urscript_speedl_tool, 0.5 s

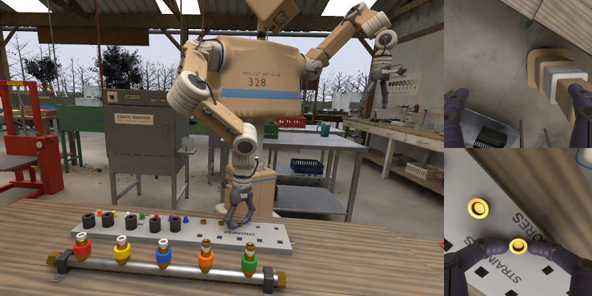R 73 417 660, 0 100 0, 76 0 65, 21, tips 0 -19 130, 0 18 130. L 604 15 904, 0 100 0, -90 0 -44, 126, tips 0 75 146, 0 -74 147. Base. Camera 1275, 1 23 97, 100 -4 0

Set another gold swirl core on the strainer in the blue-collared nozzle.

speedl(in_tool([0.000, 0.000, 0.000, 0.00, 0.00, 0.00]), a=5) # right
rq_move(254) # right
set_thumb([0.000, 0.020, -0.011]) # right
set_index([0.000, -0.021, -0.016]) # right
speedl(in_tool([0.000, 0.000, 0.000, 0.00, 0.00, 0.00]), a=5) # left
rq_move(0) # left
set_thumb([0.000, 0.000, 0.000]) # left
set_index([0.000, 0.000, 0.000]) # left
set_base([0.000, 0.000, 0.000])
